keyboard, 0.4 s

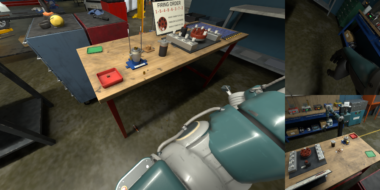R 465 480 218, 1 100 1, 100 -1 5, 30, tips 15 24 124, 21 69 125, 4 70 125, -12 70 121, -28 73 110. Base. Head -38 50. Camera 1214, 0 77 64, 100 0 0

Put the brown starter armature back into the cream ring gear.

> f34
